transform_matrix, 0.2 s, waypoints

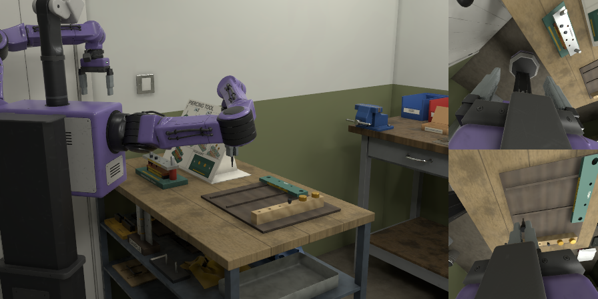R 351 -446 186, 0 0 -100, 73 -68 0, 11. L 460 90 361, 0 0 -100, 0 -100 0, 94. Base. Camera -1212 -800 621, 94 23 -26, 23 -97 -1
right matrix: 0.681 0.732 -0.004 0.351 0.732 -0.681 -0.003 -0.446 -0.005 -0.001 -1.000 0.186; gripper: 0.011
left matrix: 1.000 0.000 0.001 0.460 0.000 -1.000 0.001 0.090 0.001 -0.001 -1.000 0.361; gripper: 0.094
base: 0.000 0.000 0.000

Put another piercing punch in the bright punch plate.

right matrix: 0.680 0.733 0.001 0.396 0.733 -0.680 -0.002 -0.366 0.000 0.002 -1.000 0.187; gripper: 0.000
left matrix: 1.000 0.001 0.000 0.461 0.001 -1.000 0.000 0.090 0.000 0.000 -1.000 0.361
